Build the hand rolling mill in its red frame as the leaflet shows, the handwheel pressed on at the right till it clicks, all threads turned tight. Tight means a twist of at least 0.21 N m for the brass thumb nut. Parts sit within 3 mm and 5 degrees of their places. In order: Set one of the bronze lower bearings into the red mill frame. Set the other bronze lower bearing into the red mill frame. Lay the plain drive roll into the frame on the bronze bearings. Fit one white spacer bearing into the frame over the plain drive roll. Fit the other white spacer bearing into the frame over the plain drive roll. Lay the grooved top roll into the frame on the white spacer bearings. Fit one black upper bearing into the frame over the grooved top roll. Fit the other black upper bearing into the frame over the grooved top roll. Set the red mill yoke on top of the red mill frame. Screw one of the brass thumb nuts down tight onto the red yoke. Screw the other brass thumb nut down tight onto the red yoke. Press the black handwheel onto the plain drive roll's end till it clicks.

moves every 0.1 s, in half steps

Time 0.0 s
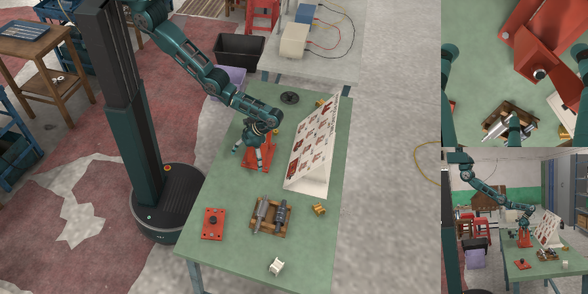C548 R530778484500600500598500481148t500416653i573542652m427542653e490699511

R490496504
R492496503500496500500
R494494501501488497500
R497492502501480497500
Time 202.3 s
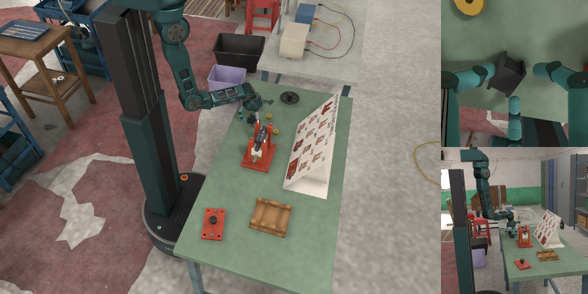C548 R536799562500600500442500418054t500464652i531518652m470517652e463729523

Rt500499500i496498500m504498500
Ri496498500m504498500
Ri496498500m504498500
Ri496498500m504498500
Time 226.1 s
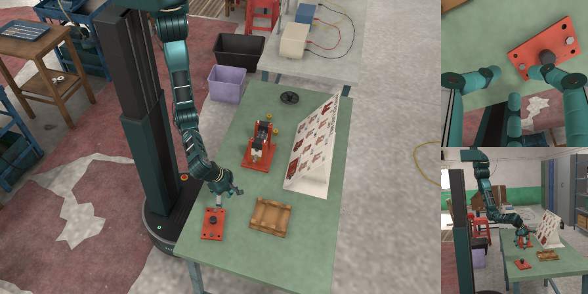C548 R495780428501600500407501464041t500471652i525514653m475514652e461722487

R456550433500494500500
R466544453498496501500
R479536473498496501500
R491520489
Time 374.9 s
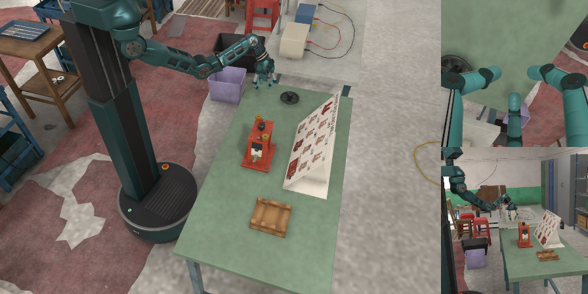C548 R550762586500600500408500539040t500472652i524514652m475514652e473720568

R465540599502446499500
R462546594500448500500
R462552587500450500500
R465554576502452499500
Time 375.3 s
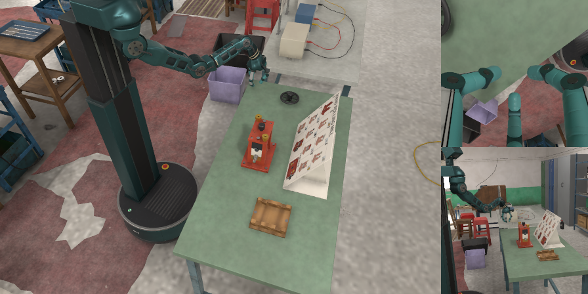C548 R542773608500600499400500496040t500472652i524514652m475514652e467723574

R470554558502458499500
R478550537502468499500
R487542520503478501500
R493528507503486501500
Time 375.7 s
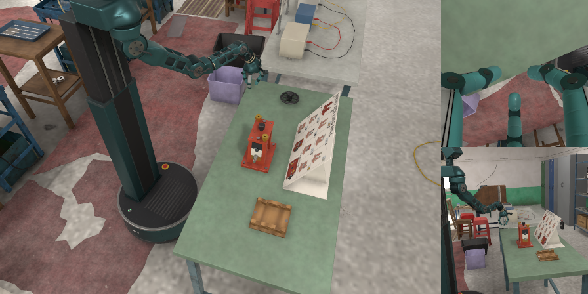C548 R538782615500600500403500476040t500472652i524514652m475514652e464725576

hold
hold
R498500501
hold
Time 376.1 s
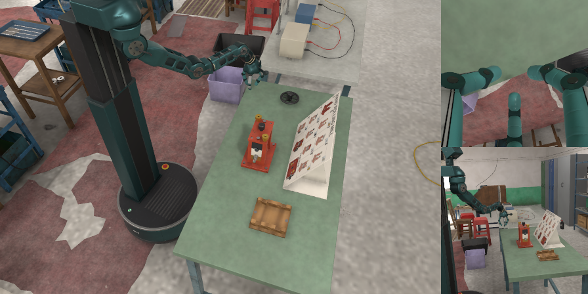C548 R538784615500600500404500473040t500472652i524514652m475514652e464726576

hold
B502500501
B510500503
B521500507
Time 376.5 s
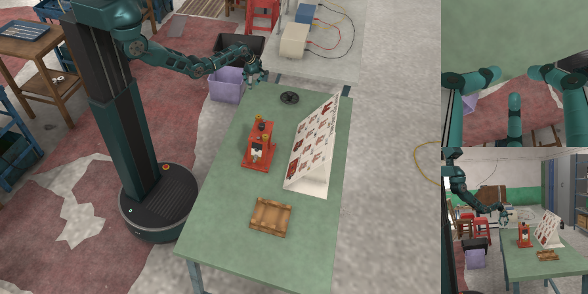C548 R539784615500600500404500473040t500472652i524514652m475514652e465726575

R501502497 B533500510
B544501514
B553501516
B560501519
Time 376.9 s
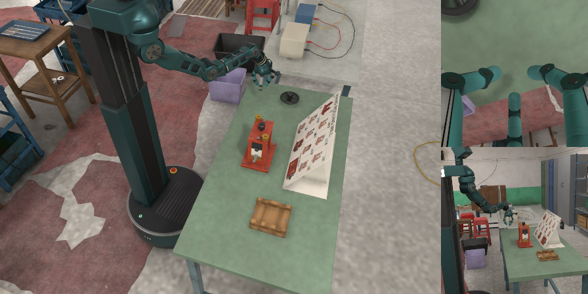C548 R555784612500600500405500469040t500472652i524514652m475514652e479726570

B564501519
B566501520
B566501520
B564501520
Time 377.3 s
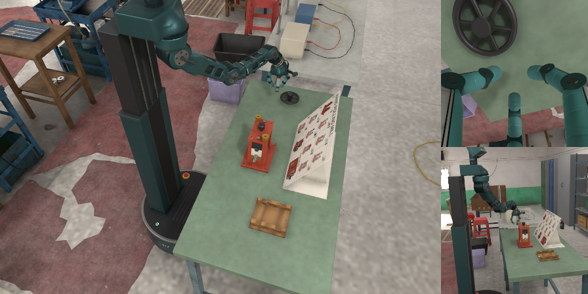C548 R573784609500600500407500464040t500472652i524514652m475514652e503726562

B559501519
B552501516
B543501513
B533500509
